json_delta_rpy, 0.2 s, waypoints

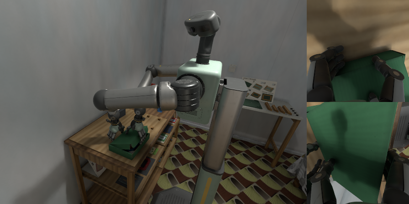R 423 11 92, 17 0 -99, -99 2 -17, 113, tips 0 -68 145, 23 64 147, 0 63 147, -23 63 147. L 570 17 53, 10 -26 -96, -28 -94 22, 71, tips 0 46 145, 23 -43 147, 0 -43 146, -23 -42 146. Base. Camera -17 778 798, 34 -84 -43, -91 -40 6

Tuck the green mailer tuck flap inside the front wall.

{"right": {"position": {"x": -20.1, "y": 0.2, "z": 3.9}, "rotation": {"roll": 0.0, "pitch": 0.6, "yaw": 0.0}, "grip": 0.78, "thumb": {"thumb_x": 0.0, "thumb_y": 4.9, "thumb_z": 0.9}, "index": {"index_x": 0.0, "index_y": -3.0, "index_z": 0.9}, "middle": {"middle_x": 0.0, "middle_y": -1.8, "middle_z": 0.5}, "ring": {"ring_x": 0.0, "ring_y": -1.1, "ring_z": 0.2}}, "left": {"position": {"x": -3.1, "y": -0.4, "z": -0.4}, "rotation": {"roll": 0.2, "pitch": 0.0, "yaw": -0.5}, "thumb": {"thumb_x": 0.0, "thumb_y": 1.4, "thumb_z": 0.0}, "index": {"index_x": 0.0, "index_y": 0.1, "index_z": 0.0}, "middle": {"middle_x": 0.0, "middle_y": 0.0, "middle_z": 0.9}, "ring": {"ring_x": 0.0, "ring_y": 0.4, "ring_z": 0.0}}, "base": {"forward": 0.2, "left": -0.7, "turn_left": 0.0}}
